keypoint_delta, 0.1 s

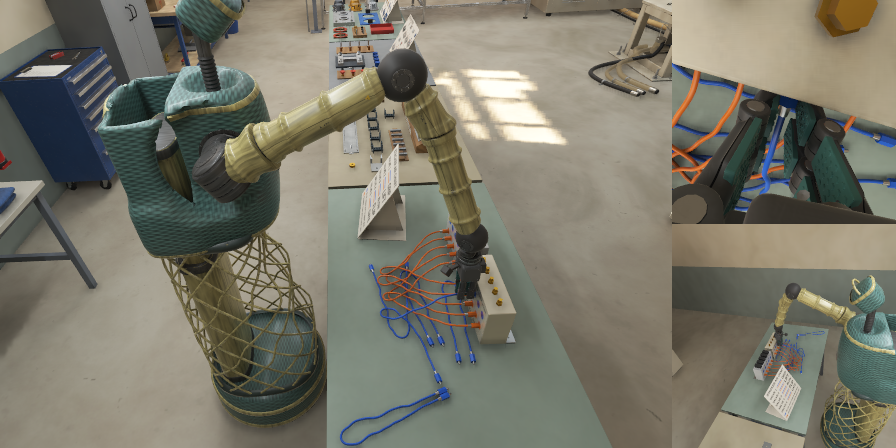R 353 1029 864, 6 100 0, 2 0 -100, 15. Base. Camera 1141, -3 65 76, 100 5 0

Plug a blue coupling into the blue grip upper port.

R498499502503501511502500483 B500500500
